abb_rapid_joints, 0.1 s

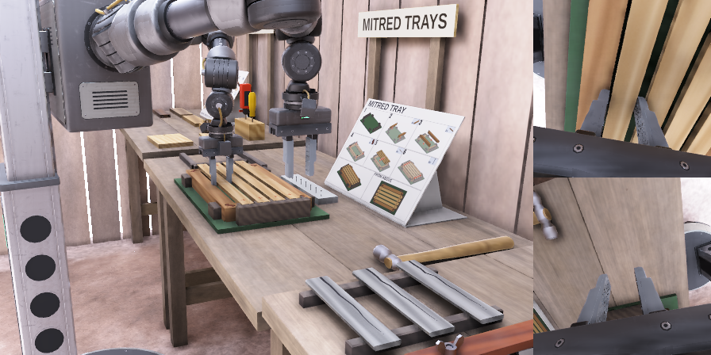R joints 125 72 -124 136 -82 6 -109, 344 -431 187, 0 0 -100, -99 16 0, 32. L joints 98 -8 -120 113 -59 -4 -69, 362 -2 60, 0 0 -100, 99 -12 0, 33. Torso joints 709. Base. Camera -176 -1259 434, 46 85 -26, 88 -47 0
T_ROB_R: MoveAbsJ [125.0,71.9,-124.4,136.4,-82.0,6.2,-109.2], vmax, fine, tool0;
T_ROB_R: g_MoveTo 32.0;
T_ROB_L: MoveAbsJ [97.7,-8.0,-119.6,112.7,-58.8,-3.9,-69.2], vmax, fine, tool0;
T_ROB_L: g_MoveTo 32.6;
Set_torso [708.7];
Set_base [0.0,0.0,0.0];

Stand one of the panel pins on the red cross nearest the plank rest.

T_ROB_R: MoveAbsJ [125.0,71.9,-124.4,136.5,-82.0,6.2,-109.2], vmax, fine, tool0;
T_ROB_L: MoveAbsJ [98.2,-7.8,-119.1,113.4,-59.0,-3.6,-68.7], vmax, fine, tool0;
T_ROB_L: g_MoveTo 43.6;
Set_base [-0.1,0.0,0.0];
